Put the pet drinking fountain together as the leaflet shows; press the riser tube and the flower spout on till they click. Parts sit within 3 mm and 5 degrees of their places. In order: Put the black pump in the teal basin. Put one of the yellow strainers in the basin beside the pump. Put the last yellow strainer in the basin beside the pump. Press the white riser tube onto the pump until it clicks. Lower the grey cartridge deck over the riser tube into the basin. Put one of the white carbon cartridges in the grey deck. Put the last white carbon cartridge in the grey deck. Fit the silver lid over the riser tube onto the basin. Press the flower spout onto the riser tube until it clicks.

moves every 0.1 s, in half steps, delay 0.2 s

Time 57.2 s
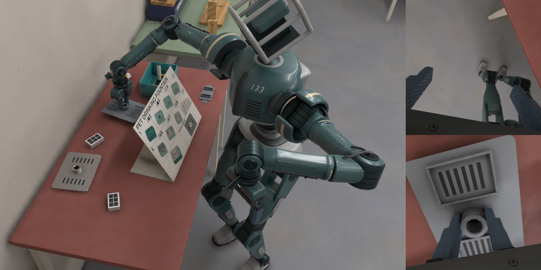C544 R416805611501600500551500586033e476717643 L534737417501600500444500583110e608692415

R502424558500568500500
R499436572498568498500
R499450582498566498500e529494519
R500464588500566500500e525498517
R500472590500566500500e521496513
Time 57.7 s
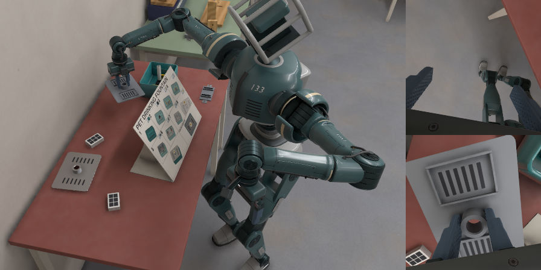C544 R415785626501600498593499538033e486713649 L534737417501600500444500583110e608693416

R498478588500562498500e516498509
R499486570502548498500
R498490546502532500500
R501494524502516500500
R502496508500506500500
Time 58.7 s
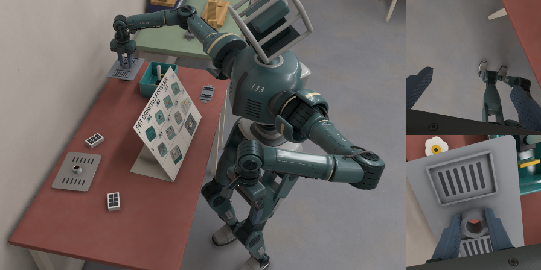C544 R415778650501600498598499480033e491712652 L534737417501600500444500583110e608692415

R587498528502500500500
R595500530e589482524
R597500532e591486518
R593502532e590486512
R585506530e576490507
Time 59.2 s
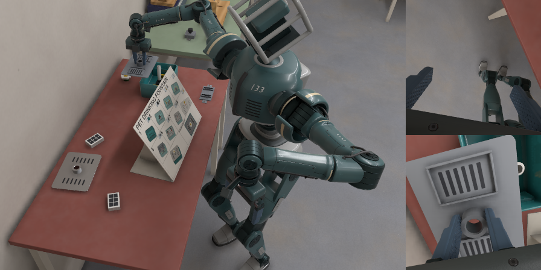C544 R437778657500600499598499480033e513707659 L534737417501600500444500583110e608693416

R553522518
R524532507
R506522502
hold
hold
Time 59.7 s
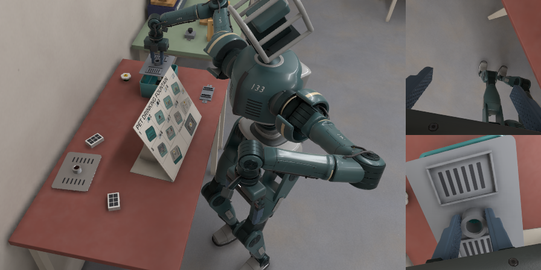C544 R452783662501600499598499480033e524706660 L534737417501600500444500583110e608692415

hold
R502502502
R506502504502500500500
hold
R496500498498500500500
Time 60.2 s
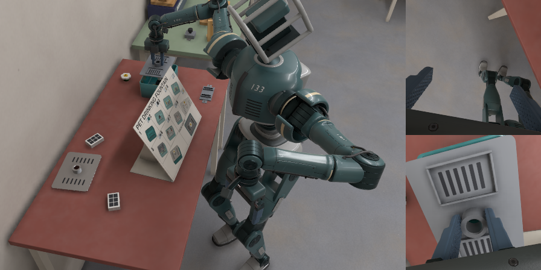C544 R453783663501600499598499480033e525706660 L534737417501600500444500583110e608692415

hold
hold
hold
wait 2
R500496500
R500494500
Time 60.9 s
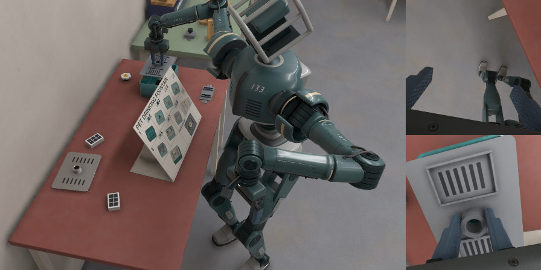C544 R452783662501600499598499480033e524706660 L534737417501600500444500583110e608692415

R502496498
R502498496
hold
hold
hold
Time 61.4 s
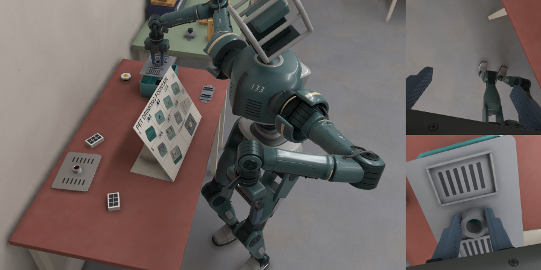C544 R453783662501600499598499480033e525706660 L534737417501600500444500583110e608692415

R502500500
R502500502
R502500502502500500500
hold
R500502500
R500508502
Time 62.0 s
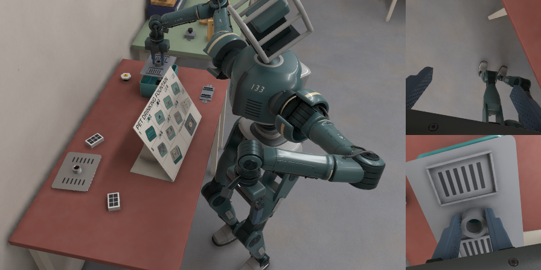C544 R453783662501600499598499480033e525706660 L534737417501600500444500583110e608692415

R500510500
R500510500
R500510500
R500512500
R500512500
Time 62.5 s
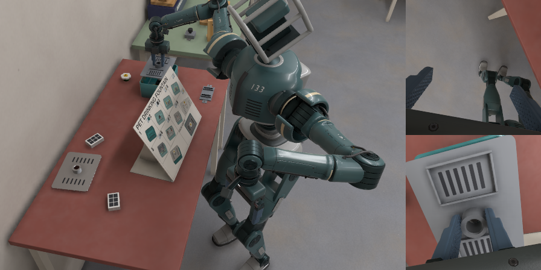C544 R453785662501600500598499480033e524706660 L534737417501600500444500583110e608692415

R500510500
R500510500
R500510500
R500510500
R500510500
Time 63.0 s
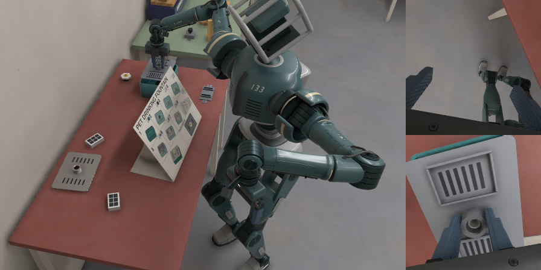C544 R453789662501600499598499480033e523707660 L534737417501600500444500583110e608692415

R498510500
R498510500
R498510498
R500510498
R500512500
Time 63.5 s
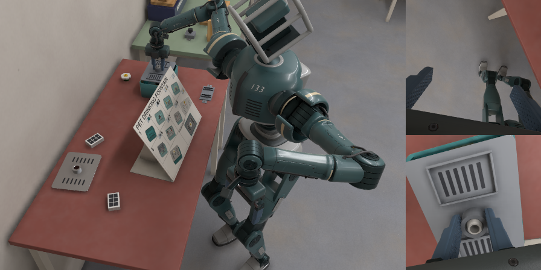C544 R453791663501600499598499480033e522707660 L534737417501600500444500583110e608692415

R500512500
Re502508500
R500502500
hold
hold
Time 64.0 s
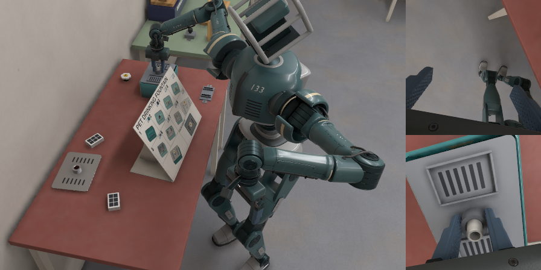C544 R453794662501600499598499480033e521709660 L534737417501600500444500583110e608693416

hold
R500500502
R502504504
R502508502500500502500
R500510500
R500510500
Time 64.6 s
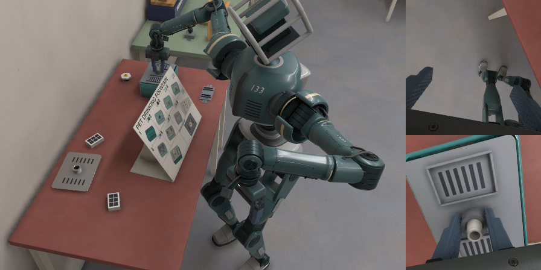C544 R453794663501600499598499480033e521709660 L534737417501600500444500583110e608693416

R500512502
R500512502
R500512500
R500514500
R500500500
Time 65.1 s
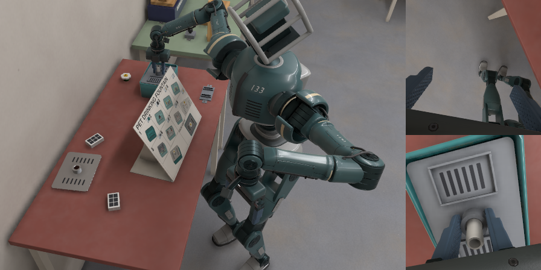C544 R453797663500600499598500480033e521709660 L534737417500600500444500583110e608693416

R498494500
hold
hold
hold
hold
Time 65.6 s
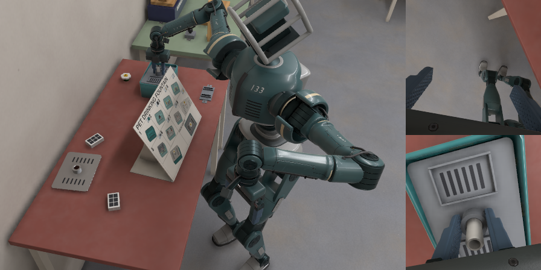C544 R453797663500600500598500480033e521709660 L534737417501600500444500583110e608693416

R500502498
R500506500
R500510500500498500500
R498510500
R498510500
R500510498
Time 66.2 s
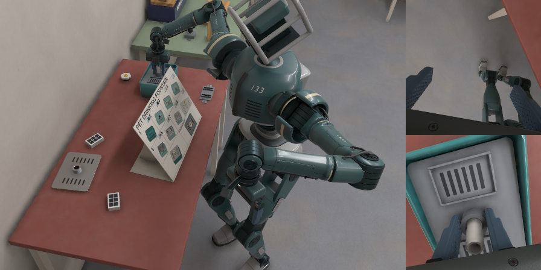C544 R453799663500600500598500480033e520709660 L534737417501600500444500583110e608693416

R500512500
R500512500
R500510500
R500512500
R500514500
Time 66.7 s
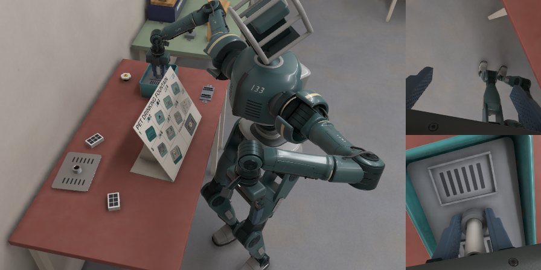C544 R453801663500600500598500481033e519710660 L534737417500600500444500583110e608693416

R500512500
R500500500500500500500
hold
hold
hold
